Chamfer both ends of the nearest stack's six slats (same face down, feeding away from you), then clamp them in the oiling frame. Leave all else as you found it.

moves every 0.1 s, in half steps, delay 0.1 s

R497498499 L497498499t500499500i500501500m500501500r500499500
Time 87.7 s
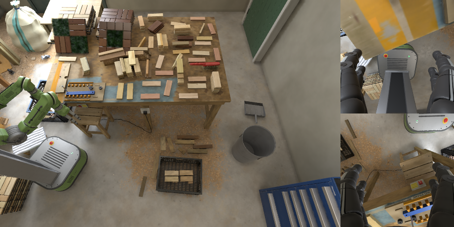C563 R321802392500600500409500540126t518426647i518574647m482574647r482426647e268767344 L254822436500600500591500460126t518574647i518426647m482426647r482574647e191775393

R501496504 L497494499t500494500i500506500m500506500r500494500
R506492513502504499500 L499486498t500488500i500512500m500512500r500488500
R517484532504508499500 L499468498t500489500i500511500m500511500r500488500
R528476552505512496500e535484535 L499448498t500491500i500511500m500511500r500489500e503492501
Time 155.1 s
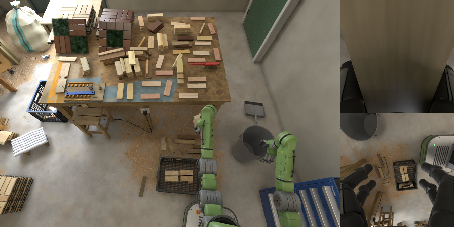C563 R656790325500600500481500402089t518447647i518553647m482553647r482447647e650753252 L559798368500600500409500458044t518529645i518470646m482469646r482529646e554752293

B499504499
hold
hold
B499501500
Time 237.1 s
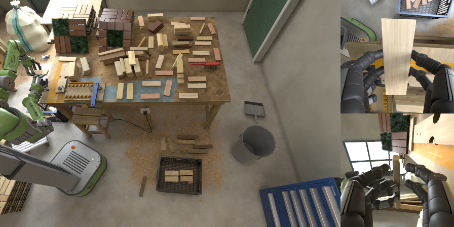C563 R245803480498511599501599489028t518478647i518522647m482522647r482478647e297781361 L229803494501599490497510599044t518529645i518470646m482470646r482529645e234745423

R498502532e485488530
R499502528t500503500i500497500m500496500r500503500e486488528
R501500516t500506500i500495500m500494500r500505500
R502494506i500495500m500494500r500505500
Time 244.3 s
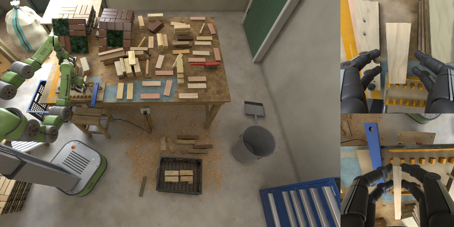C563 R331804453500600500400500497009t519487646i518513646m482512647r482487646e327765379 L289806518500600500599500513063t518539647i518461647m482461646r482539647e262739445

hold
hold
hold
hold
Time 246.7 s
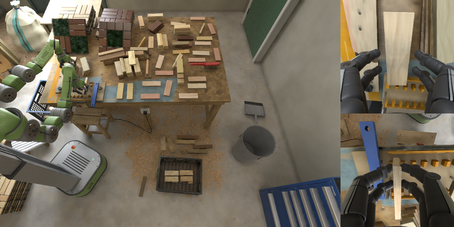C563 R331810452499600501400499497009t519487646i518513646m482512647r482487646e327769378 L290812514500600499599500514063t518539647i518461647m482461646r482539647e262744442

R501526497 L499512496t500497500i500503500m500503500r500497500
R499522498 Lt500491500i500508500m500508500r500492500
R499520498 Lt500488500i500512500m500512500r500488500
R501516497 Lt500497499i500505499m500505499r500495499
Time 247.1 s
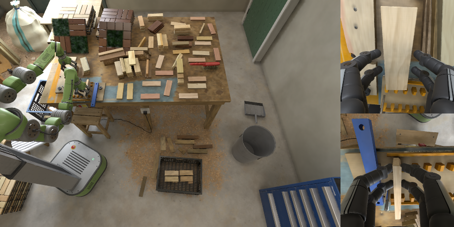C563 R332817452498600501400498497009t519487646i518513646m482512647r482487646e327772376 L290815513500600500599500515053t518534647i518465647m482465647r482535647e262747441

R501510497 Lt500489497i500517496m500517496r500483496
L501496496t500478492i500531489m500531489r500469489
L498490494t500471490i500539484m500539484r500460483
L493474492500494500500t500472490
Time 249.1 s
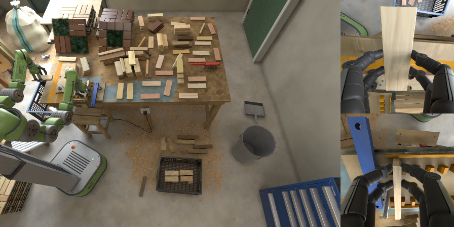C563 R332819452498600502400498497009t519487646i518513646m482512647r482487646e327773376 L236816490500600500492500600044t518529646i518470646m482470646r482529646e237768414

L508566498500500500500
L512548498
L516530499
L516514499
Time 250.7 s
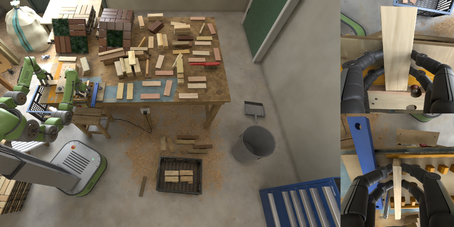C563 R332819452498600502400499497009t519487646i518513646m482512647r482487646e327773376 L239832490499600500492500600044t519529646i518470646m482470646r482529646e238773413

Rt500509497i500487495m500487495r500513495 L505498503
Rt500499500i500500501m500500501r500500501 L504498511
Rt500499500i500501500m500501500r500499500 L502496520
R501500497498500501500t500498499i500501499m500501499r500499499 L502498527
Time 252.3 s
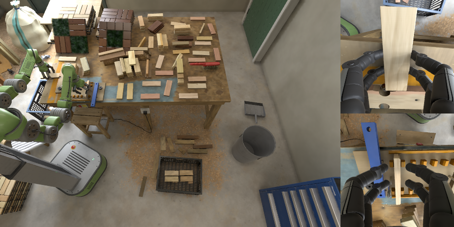C563 R332808452498600501400498497031t519476646i518524646m482524647r482476647e328768378 L237830510500600499492501600044t518529646i518470646m482470646r482529646e236764432

L468464479502470499500
L479472475500442500500
L490486476500416500500
L499496477498400501500
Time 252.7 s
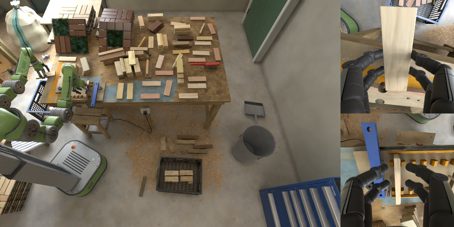C563 R332807452498600501400498497031t519476646i518524646m482524647r482476647e328768378 L231825506500600501470500595044t518529646i518470646m482470646r482529646e235765429

L503498478498392501500
L503496478500388500500
L503498476500388500500
L501496477500388500500
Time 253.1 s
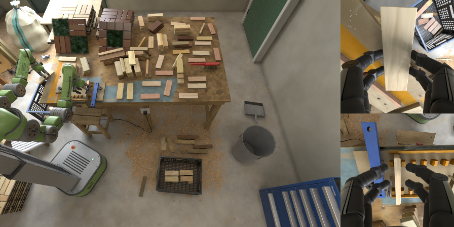C563 R332808452498600501400498497031t519476646i518524646m482524647r482476647e328768378 L231825502500600500413500550044t518529646i518470646m482470646r482529646e235769425

L501498477498388501500
L501498477500388500500
L503498478500388500500
L503498476500388500500
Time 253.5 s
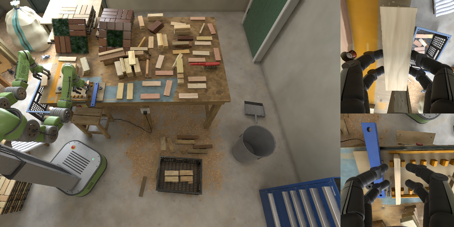C563 R332807452498600501400498497031t519476646i518524646m482524647r482476647e328768378 L232825497500600500407500463044t518529646i518470646m482470646r482529646e235774420

L503496476500388500500
L501498477499388498500
L501498479499390498500
L503508478500404500500
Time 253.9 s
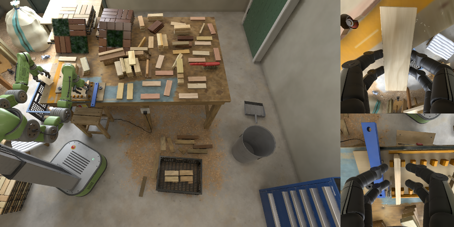C563 R332807452498600501400498497031t519476646i518524646m482524647r482476647e328768378 L232825493500600500453500412044t518529646i518470646m482470646r482529646e235777417

L508518480500426500500
L512530486500456500500
L514530491500480500500
L518522496500494500500
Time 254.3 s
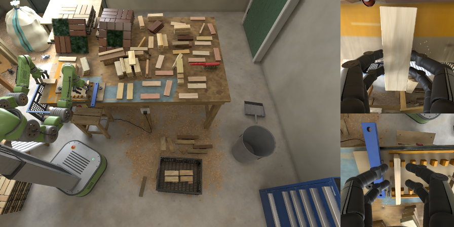C563 R332807452498600501400498497031t519476646i518524646m482524647r482476647e328768378 L233829490500600500505500400044t518529646i518470646m482470646r482529646e236780414

L517508501
L510500511500500500500
L502498520
R499498496502498499500 L501498529
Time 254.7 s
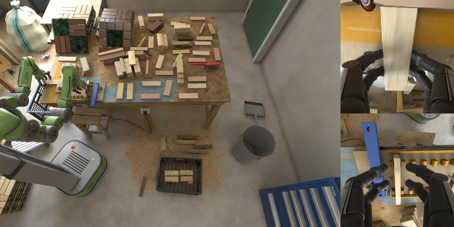C563 R332807452498600501400498497031t519476646i518524646m482524647r482476647e328768378 L236832491500600500508500400044t518529646i518470646m482470646r482529646e236780416

R495498497502494499500t500502500i500498500m500498500r500502500 L500498532
R479494499504478492500t500503500i500495499m500495499r500506499 L500498534
R458488499506460487500t500501500i500499500m500499500r500501500 L500498532
R432482499515438480500t500503500i500495499m500495499r500506499 L500496534
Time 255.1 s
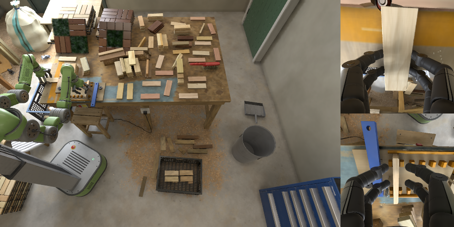C563 R330807452500600502400500490028t519478646i518522646m482522646r482478647e326768377 L235832497500600499508499400043t518530646i518470646m482470646r482529646e236778420

R417480498520422479500t500499500i500501500m500501500r500498500 L500498534
R408478496525414479500 L500496534
R408478496528414482500i500502501 L500496534
R410480500532418483500 L500496534i500537485
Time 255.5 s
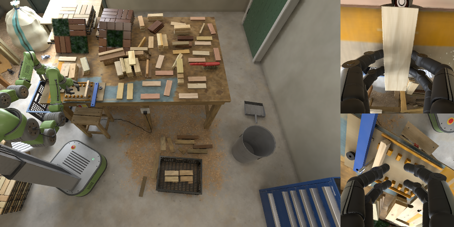C563 R312802452510597521424521438027t519478646i518521646m482521646r482479646e317772368 L235832504500600499507499400043t518530646i518471646m482470646r482529646e236773428

R411486506538424481500 L497492528
R410494513548438478500 L489478516
R408502520557452475500 L480458502
R406508527567464474500t500501500 L477438482500500500500
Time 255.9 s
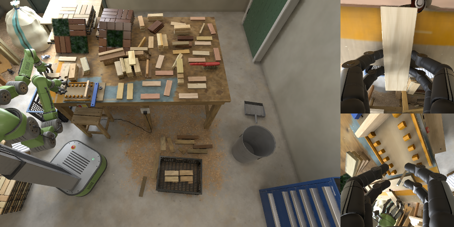C563 R295800455506588548462546420028t518477646i518522647m482522646r482478647e314778359 L234830509500600499508499400044t518530646i518470646m482470646r482529646e236770432

R404510529574470476500 L481422468496502499500
R406512533576476481500 L488418456492504501500
R408514534571478485500 L494420449489506499500
R409514538560482491500e497516491 L496428451489506499500e497456484
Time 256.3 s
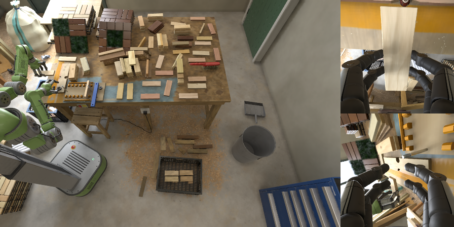C563 R276801463504554584490584447027t519478646i518522647m482522646r482478647e313786346 L230816504500600497507497400044t518529646i518470646m482470646r482529646e234769430

R409512538549488495500e489508506 L496438457489504499500e499442484
R412508539537494496500e451492543 L498454467490504501500e498448488
R417508542528498497500 L499472477e499464492
R433502541520498498500e445476552 L498486488496502499500e500480500
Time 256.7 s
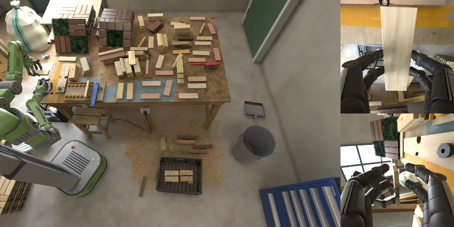C563 R257803471498521598499598479027t519478646i518522647m482522646r482478647e307788350 L229804495500600491503491400044t518529646i518470646m482470646r482529646e234761426

R454504534513498500500 L500494494
R476498525506500500500
R492500513
R499496504
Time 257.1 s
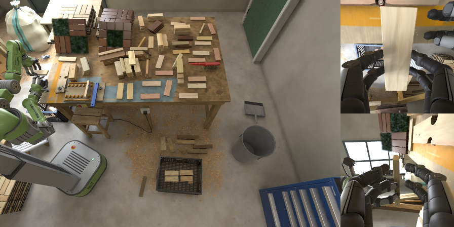C563 R246803478498511599501599489027t519478646i518522647m482522646r482478647e297783359 L229803494501599489502489401044t518529646i518470646m482470646r482529646e234758425

hold
hold
hold
hold
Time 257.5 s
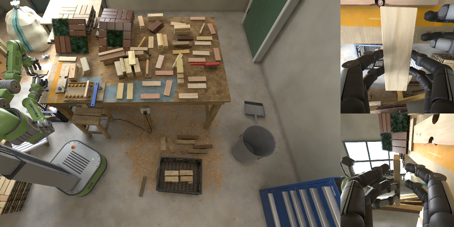C563 R245803479498511599501599489027t519478646i518522647m482522646r482478647e297783359 L229802494501599489502489401044t518529646i518470646m482470646r482529646e234758425

hold
R501500504
R499500511
R499500521503500501500
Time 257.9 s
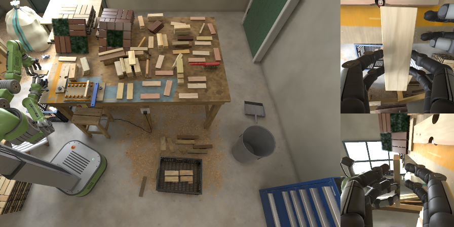C563 R245803480498511599501599489027t519478646i518522647m482522646r482478647e297782360 L229802494501599489502489401044t518529646i518470646m482470646r482529646e234758425

R500500532
R500500534
R499500530t500502500i500497500m500498500r500503500
R499500517t500504500i500495500m500496500r500505500
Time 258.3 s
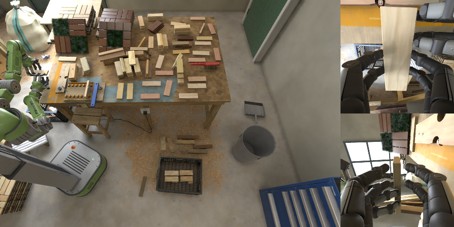C563 R245803486498510599500600490027t519478646i518522647m482522646r482478647e294779365 L229802494501599489502489401044t518529646i518470646m482470646r482529646e234758425

R500498506i500495500
Rt500504500i500495500m500496500r500505500
Rt500504500i500495500m500496500r500505500
Rt500504500i500495500m500496500r500505500
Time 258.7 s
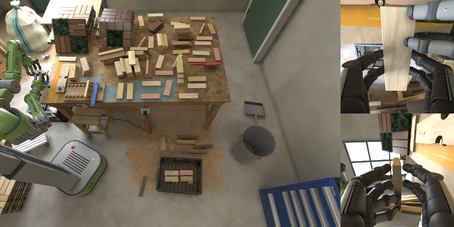C563 R245804488498510599500599490018t519483646i518517647m482518646r482483647e293778367 L229802494501599489502489401044t518529646i518470646m482470646r482529646e234758425

Rt500504500i500495500m500496500r500505500
Rt500499500i500500499m500496500r500500499
Rt500501500i500497499m500499500r500503499
Rt500511495i500482492m500485493r500517492
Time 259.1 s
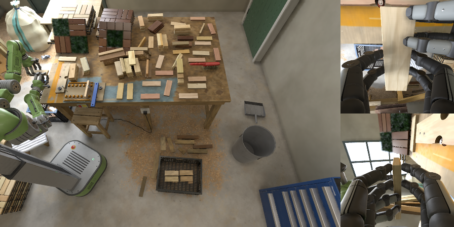C563 R245804488498510599500599490014t519484647i518515647m482514647r482485647e293778367 L229802494501599489503489401044t518529646i518470646m482470646r482529646e234758425

Rt500522490i500469484m500472485r500532484
Rt500528484i500461475m500464477r500539475
Rt500526485r500538476
Rr500537477
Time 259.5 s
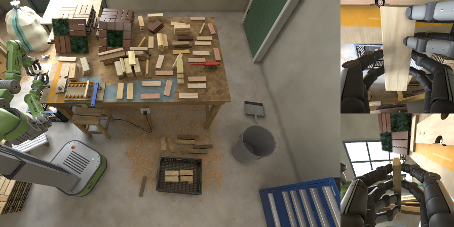C563 R245804488498510599500599490009t519487646i518513646m482513645r482487646e293778367 L229802494501599489502489401044t518530646i518470646m482470646r482529646e234758425

Rt500525486
hold
Lt500480494i500530490m500530490r500471490
Lt500493499i500511498m500511498r500489498
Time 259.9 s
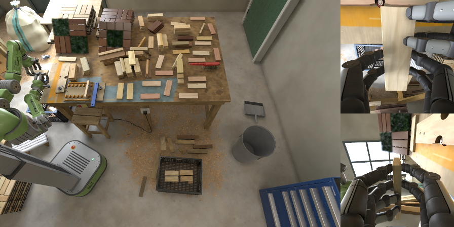C563 R245804488498510599500599490009t519487646i518513646m482513645r482487646e293778367 L229803494501599489502489401044t518530646i518470646m482470646r482529646e234758425

Lt500501500i500499500m500499500r500501500
Lt500501500i500499500m500499500
Lt500501500i500498500m500498500r500501500
Lt500501500i500498500m500498500r500501500
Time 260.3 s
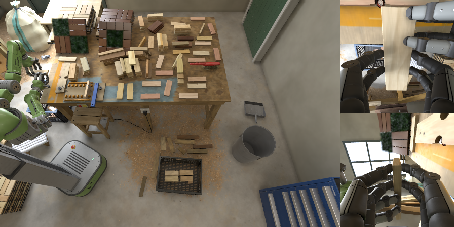C563 R245804488498510599500599490009t519487646i518513646m482513645r482487646e293778367 L229802494501599489502489401048t518532647i518468646m482468646r482532647e234758425

Lt500505500i500495500m500495500r500505500
Lt500507499i500494500m500494500r500508499
Lt500506500r500506500
Lt500502500r500503500
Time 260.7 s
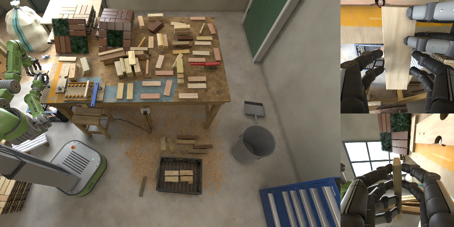C563 R245804488498510599500599490009t518487646i518513646m482513645r482488646e293778367 L229802494501599489502489401059t518538646i518463646m482463646r482537646e234758425

hold
hold
R503496497e499500503 L501494497e500488500
R510494492496500501500e501502502 L500478500e499472503
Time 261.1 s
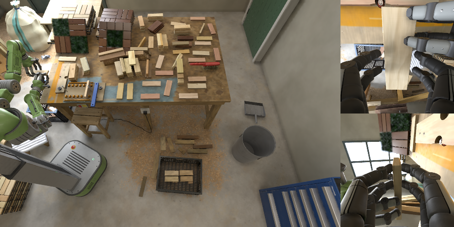C563 R245804488498510599500599490009t518487646i518513646m482513645r482488646e293778367 L229802494501599489502489401061t518539646i518462646m482462646r482539646e234758425

R523492486491500503500e520516483 L499462504e499460509
R546484474482502508500e537528467 L499460517e499458521
R570478462474504511500 L501468527
R582468456466506513500 L502478525
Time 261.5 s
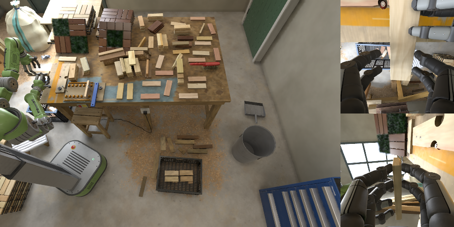C563 R250803486498517598498598482009t518487646i518513646m482513645r482488646e298781363 L229797496501599489502489401061t518539646i518462646m482462646r482539646e233751427

R587470452461506515500 L502490514
R583468452457514523500e524508484 Le499488504
R576470450453522530500
R567472447448534540500
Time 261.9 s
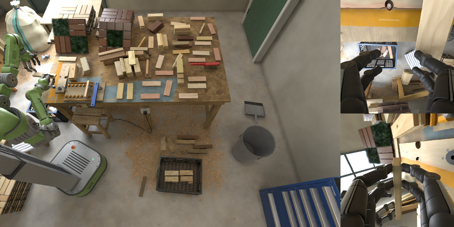C563 R269798475500547588482587454009t518487646i518513646m482513645r482488646e308785355 L229794500501599489502489401061t518539646i518462646m482462646r482539646e233747431

R560474446447544549500 L506500498500504500500
R557476448447554551500 L526504502503518501500
R557480448449560548500 L551510507504534501500
R555486450449566542500e498480532 L579518510504552499500e536504501
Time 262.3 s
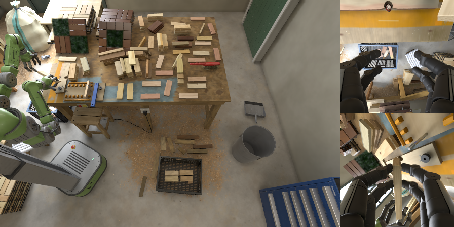C563 R280794465503573569447559440009t518487646i518513646m482513645r482488646e309782360 L231795500500599490498490401061t518539646i518462646m482462646r482539646e234747431

R556490452449568538500 L599522512504564499500
R558496460452564533500 L607524513506570498500
R565504468457558529500 L607524513506572498500
R575516479464548520500 L607526513505572496500
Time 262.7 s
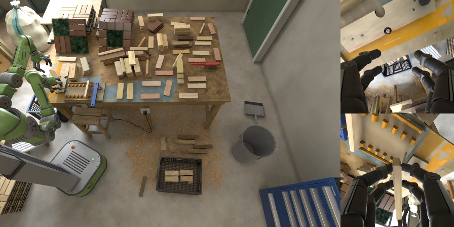C563 R293793454503594535409517461009t518487646i518513646m482513645r482488646e311775371 L252800504496600494451493413061t518539646i518462646m482461646r482539646e245749432

R583522490470540512500 L607524513504572494500
R589528496473532507500 L606526514504572494500
R591530502474528504500 L604524514504570494500
R583530502478524503500 L595522513504564494500
